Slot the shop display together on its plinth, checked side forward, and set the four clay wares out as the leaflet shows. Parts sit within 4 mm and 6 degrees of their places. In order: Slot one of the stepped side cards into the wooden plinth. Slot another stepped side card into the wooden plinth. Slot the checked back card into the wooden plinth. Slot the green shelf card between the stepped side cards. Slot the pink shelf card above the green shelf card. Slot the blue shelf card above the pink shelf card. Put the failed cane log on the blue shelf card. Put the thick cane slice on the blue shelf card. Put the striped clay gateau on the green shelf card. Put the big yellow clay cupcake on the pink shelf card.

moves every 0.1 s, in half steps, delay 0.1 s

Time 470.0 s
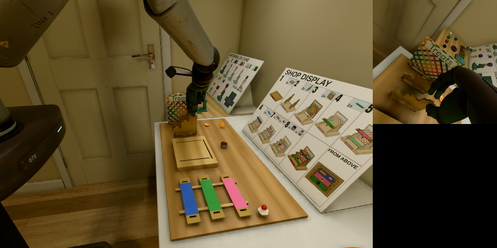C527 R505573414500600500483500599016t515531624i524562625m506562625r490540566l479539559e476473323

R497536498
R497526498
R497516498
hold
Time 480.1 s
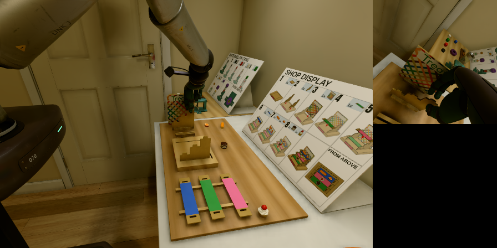C527 R503575428500600500484500599015t515531625i524562626m506562625r490540566l479539559e477477333

R497516498
hold
hold
hold
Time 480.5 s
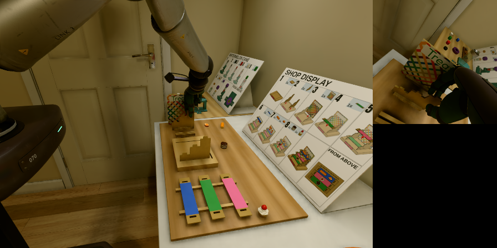C527 R503579427500600500484500599015t515531625i524562626m506562625r490540566l479539559e478479334

hold
Rt500506500i500494500m500496501
hold
Rt500506500i500493500m500495500
Rt500505500i500493500m500494500
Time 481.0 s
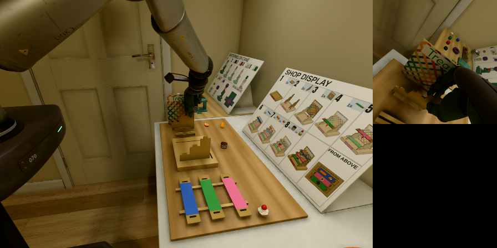C527 R503579427500600500484500599006t515536625i524557626m506558626r490540566l479539559e478479334

Rt500505500i500494500m500494500
Ri500497499m500494500
Rt501504498i499497498m500499498r500500499l500500499
Rr500500498l500500498
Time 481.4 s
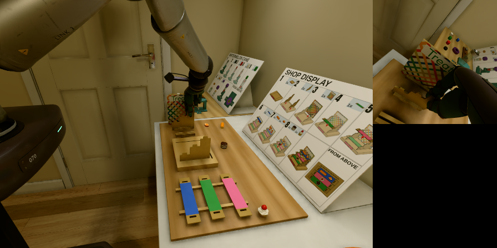C527 R503579427500600500484500599000t515538626i524552626m506553626r490540566l479539559e478479334

Rm500501499
Ri500500499r500501498l500501498
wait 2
R500482497
R501466493
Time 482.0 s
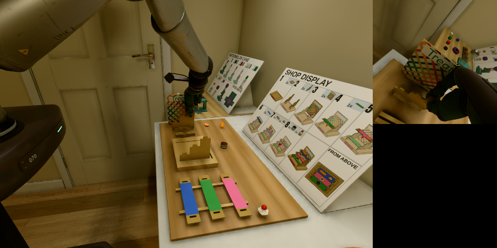C527 R503579427500600500484500599001t515537625i524551626m506554625r490541563l479540557e478479334

R504458472
R506464444
R515472410
R518480384499498502500t501505499i500502500m500498499r499500499
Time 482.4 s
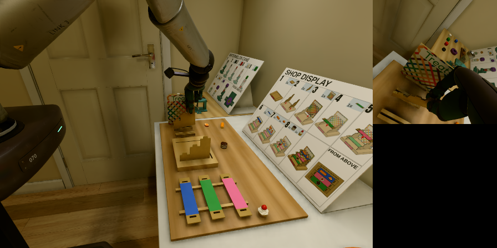C527 R504574424500600500484500599000t514537625i523550626m506555625r490541563l479540557e477475330

R521486374
R518490377
R515494400
R511496425
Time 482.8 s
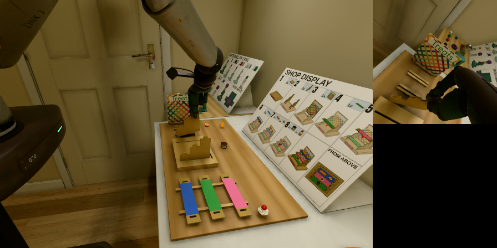C527 R507571405500600500483500599000t514537625i523550626m507554625r490541562l479540557e475472315

R505498455
hold
hold
hold
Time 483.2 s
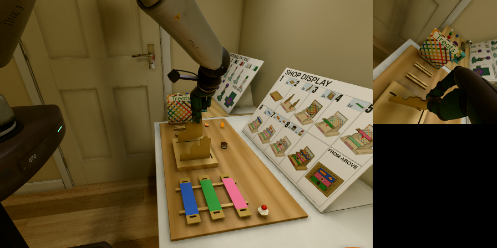C527 R508571396500600500483500599000t514537625i523550626m507554625r490541562l478540557e474472308

hold
R500500497500506500500
R498502499500510503500
R498502499502514504500
R498504499502516504500
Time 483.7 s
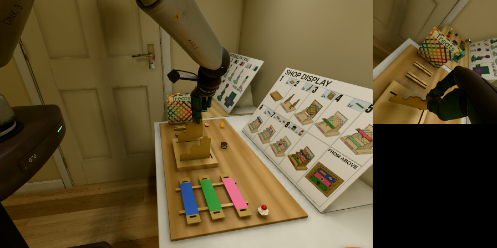C527 R509571395499600500485500599000t514537625i523550626m507554625r490541562l478540557e473471308

R500504500502518504500
R500504500501520506500
R499504502501520506500
R497506500501518506500
